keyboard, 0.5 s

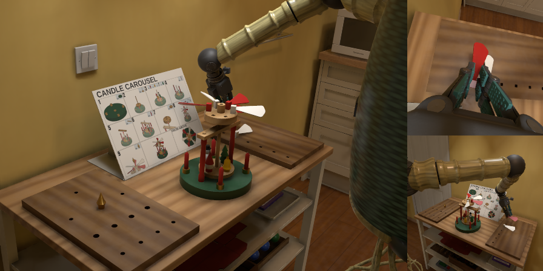R 131 624 1658, 36 87 33, 67 0 -74, 13. Base. Camera 752, 2 41 91, 100 -6 0

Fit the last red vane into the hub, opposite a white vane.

> a2 r93 s32 e21 x13
